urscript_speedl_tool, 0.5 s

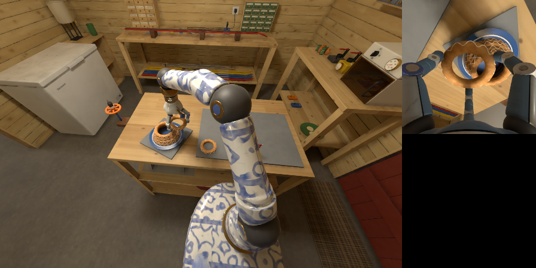R -133 537 492, 0 100 0, -99 0 -11, 100, tips 0 -60 147, 50 29 147, -49 28 147. Base. Head 6 53. Camera 1528, 0 80 60, 100 0 0

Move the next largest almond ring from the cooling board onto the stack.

speedl(in_tool([0.000, 0.133, 0.020, 0.00, 0.00, 0.00]), a=5)
rq_move(101)
set_thumb([0.000, 0.000, 0.000])
set_index([0.000, 0.000, 0.000])
set_middle([-0.003, -0.004, 0.000])
set_base([0.000, 0.000, 0.000])
set_head([0.00, 0.00])
